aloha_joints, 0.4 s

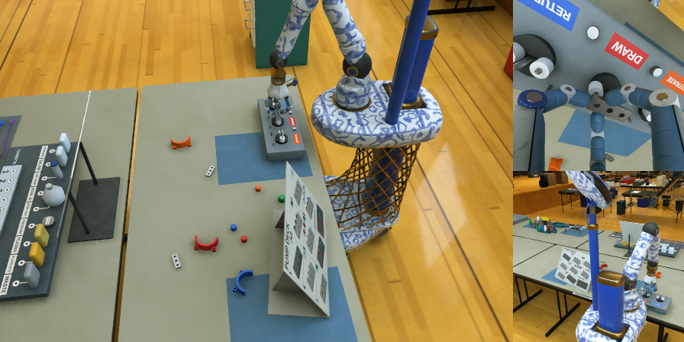R joints 34 23 24 138 -12 22 -88, 361 -45 900, 1 8 -100, 3 100 8, 21, tips 0 -18 132, 17 8 133, -17 8 133. Torso joints 579. Base. Camera 618 1474 2166, -7 -68 -73, -99 12 -1
[0.596, 0.403, 0.418, 2.406, -0.218, 0.377, -1.542, 0.15, 0.000, -0.018, 0.132, 0.017, 0.008, 0.133, -0.017, 0.008, 0.133, 0.579, 0.000, 0.000, 0.000]

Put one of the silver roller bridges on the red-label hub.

[0.568, 0.454, 0.383, 2.406, -0.250, 0.328, -1.525, 0.04, 0.000, -0.016, 0.131, 0.007, 0.006, 0.127, -0.007, 0.006, 0.127, 0.579, 0.000, 0.000, 0.000]
